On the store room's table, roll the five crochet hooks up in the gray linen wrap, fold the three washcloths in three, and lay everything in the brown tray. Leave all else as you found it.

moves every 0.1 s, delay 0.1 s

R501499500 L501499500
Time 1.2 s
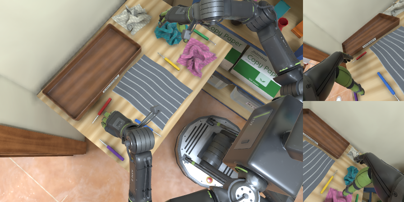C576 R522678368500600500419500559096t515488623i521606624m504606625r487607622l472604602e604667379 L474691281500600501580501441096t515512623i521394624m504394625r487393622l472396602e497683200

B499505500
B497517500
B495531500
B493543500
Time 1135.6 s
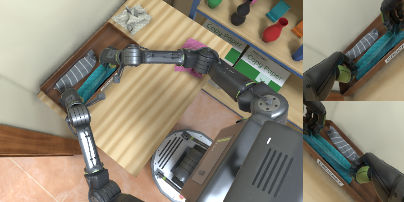C576 R452720350487599506410485542000t516542623i521555625m504551625r488548621l473550610e556689343 L421719311491599511562514423000t516457622i521443625m504443624r487446622l472445609e461694216

R500499500t499499500i500501500m500504500r499508501l498508500 L500499500t500493498
R499498500t499494501i500503501m500508500r500511500l499509500 L499499500t500496499i499504499m500501500r500499500l500498500
R499498501t499491501i500505500m500510500r500511500l500511500 L499498501t499504501i500499500m500497500r500495500l500494500
R499498501t499491501i500505500m500508500l501506500 L499498501t499510502i500496500m500496501r500492500
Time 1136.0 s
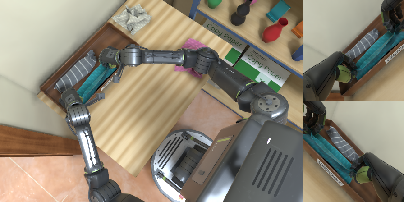C576 R452720351487599506410486541000t516540623i521557625m504554625r487555622l471556610e556689343 L421719312491599511562514423000t516457622i521443625m504443625r487446622l472445609e461694216

R499498501l501505500 L499498501t499511502i500496500m500495501l500493500
R499497501t500498500m500501500 L499497501m500497501
Rr500501500 Li500498500r500498500
R500496499 L500496499t500501500
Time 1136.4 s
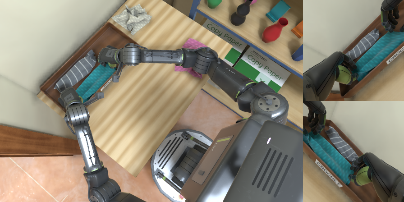C576 R451719351487599506410486541014t515532624i521561625m504562625r487561621l473563610e555688343 L420719312491599511562514423014t515467624i521439625m504439625r487439622l472437609e461693217

R501494499t500499500m500501500l500501500 L501495499l500499500
R502492499 L501492499e497494500
R502491499i500501500r500501500 L502491498m500499500
R502490498 L502490498
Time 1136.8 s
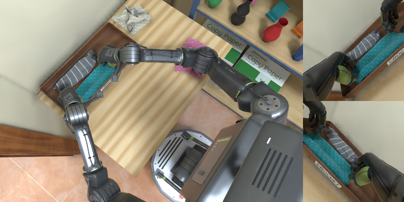C576 R451718351487599506410486541015t515532624i521561625m504562625r487562621l473565610e555688343 L420717312491599511562514423015t515468624i521438625m504438626r487438622l472436609e460692217

R503489498 L503490498t500501500i500499500r500499500l500499500
R504487498 L504487497
R504486497t500499500l500501500 L504485496
R505483495 L505483496
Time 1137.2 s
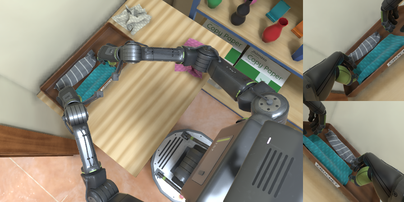C576 R452713351487599506410485542016t515531624i521562625m504563625r487563621l473565610e555686344 L421712311491599511562514423017t515469624i521437625m504437626r487437622l472435609e459690216

R506480494i500501500m500501500r500501500e499491505 L506480496
R507478494e500489506 L507478495
R508479495 L507478494
R506485497 L505486496
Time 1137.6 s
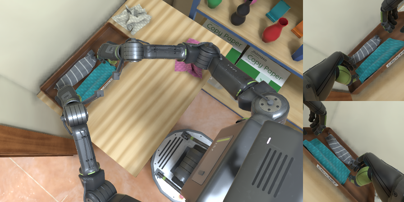C576 R454706349487599506410485542018t515530624i521563625m504563625r487564621l473566610e555683346 L423705310491599511562514423017t515469624i521437625m504437626r487437622l472435609e458688216

R502494498499500499500 L503494498
hold
R500499499500500500500
hold
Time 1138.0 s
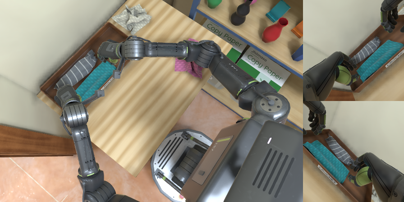C576 R455702348488599506410487542018t515530624i521563625m504563625r487564621l473566610e555682347 L424701309491599511562514423017t515469624i521437625m504437626r487437622l472435609e457687216

B499500500
B492499500
B480496500
B466494500
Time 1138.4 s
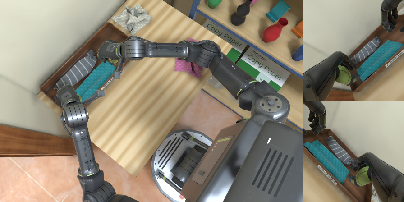C576 R456703348488599506410486542018t515530624i521563625m504563625r487564621l473566610e556682346 L424702309491599511562514423017t515469624i521437625m504437626r487437622l472435609e458687215

B454492501
B445490501
B441489500
B440490500
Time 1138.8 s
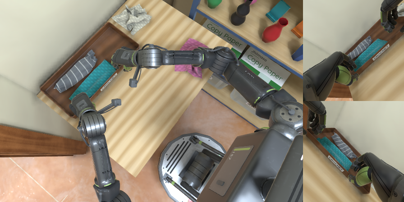C576 R476702337487599506410486541018t515530624i521563625m504563625r487564621l473566610e579682335 L445701298491599511562514423017t515469624i521437625m504437626r487437622l472435609e481687203

R499501501 B445491501
L498501501 B453491501
B463493500
B476496500
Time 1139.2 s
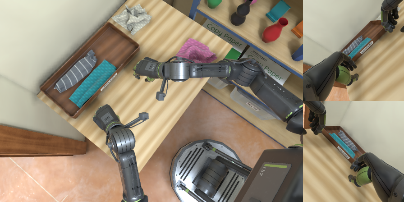C576 R494702328487599506410486541018t515530624i521563625m504563625r487564621l473566610e594682327 L463701289491599511563514423017t515469624i521437625m504437626r487437622l472435609e496687196

hold
hold
hold
hold
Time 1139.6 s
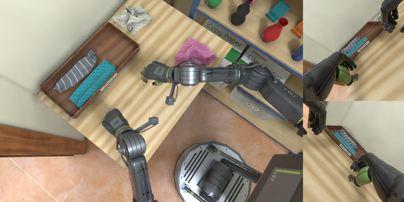C576 R499702326487599506410486541018t515530624i521563625m504563625r487564621l473566610e599682324 L468702286491599511563514423017t515469624i521437625m504437626r487437622l472435609e502687193

hold
hold
hold
hold
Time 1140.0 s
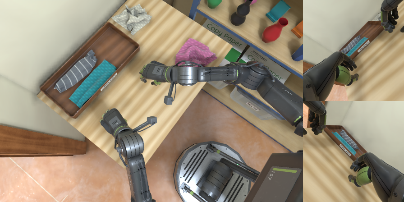C576 R499702325487599506410486541018t515530624i521563625m504563625r487564621l473566610e599682325 L468701286491599511563514423017t515469624i521437625m504437626r487437622l472435609e502687193

hold
hold
R506498502500501500500t500501500r500499500l500499500 L501498497
R512498505t501505499i500498500m500499500r500498500l500498500 L501498494t500499500i500499500m500501500r500501500l500501500
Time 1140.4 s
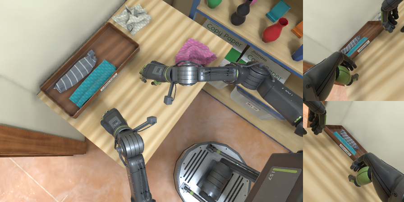C576 R499702326488599506410486541018t515530624i521563625m504563625r487564621l473566610e600682325 L468702286491599511563514423017t515469624i521437625m504437626r487437622l472435609e502687193

R517499508499502499500t500502500m500498500 L500498493i500501500
R519499510499502498500t500504499m500499500r500497500l500498500 L500497492i500500501r500502500l500502500
R521499511499503498500t500500501i500498500m500497500 L499497491t500495499i500502500m500502499r500501500
R523499512499503499500t500503500m500499500r500497500l500497500 L499497490499500499500t500498500i500503500m500502500r500502500l500502500
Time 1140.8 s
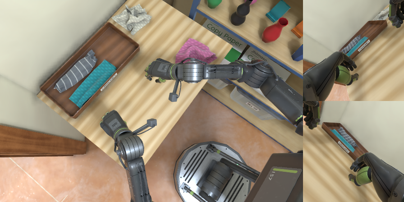C576 R506702329489599505411488544013t515534624i521561625m504562625r487561621l473563610e606682328 L468701283491599511563514423016t515468624i521437626m504438626r487438622l472436609e501688190

R525500514499504499500t500501500i500497500m500497500 L499497489t500496499m500502499
R526499516500504498500t500503499i500498500m500499500r500498500l500497500 L499497489t500499500i500503500m500502500r500502500l500502500
R526499516500504498500t500501500i500497500m500497500 L499497489500501500500t500497499i500502499
R526500517499504499500t500503500i500499500m500499500r500498500l500498500 L499496488t500499501i500502500m500502501r500502500l500502500
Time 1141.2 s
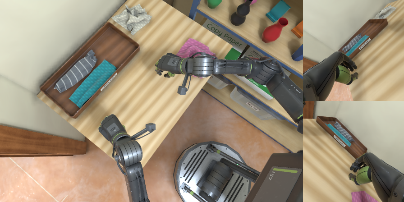C576 R517702336491600505414490549008t515536624i521559625m504560625r487559621l473560610e615682331 L467700279492599510563513423009t515465624i521441625m504441625r487440622l472438609e500688187

R526500518499505499500t500501501i500498500m500497500 L499496487499500499500t500498500i500502500m500500499
R526500518500505499500t500502500m500499500r500498500l500498500 L500497488t500499501m500502500r500502500l500502500
R526501518500506499500i500498500m500497500 L499497489t500497499
R524501517499506499500t500504499m500499500r500495500l500495500 L499497489500501500500t500499500i500502500m500502500r500502500l500502500
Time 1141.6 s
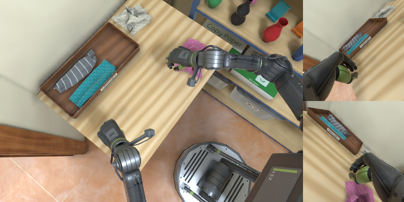C576 R526703343493600505417491555004t515538624i521557625m504557625r487557621l473559610e623682333 L466699275493599509562512423006t515463624i521443625m504442625r487442622l472440609e500688184

R523502517499505499500t500503500i500496500m500496500l500495500e520495504 L499497489t500497499m500500499
R521501516500505500500t500503500i500496500m500495500r500495500 L499497489t500498501i500504500m500504500r500505500l500506500
R519502515500505500500t500502501i500495500 L499497490499500499500i500505500r500505500
R517502513500505500500t500501500i500499500m500500499 L499497492t500498501i500505500r500505500
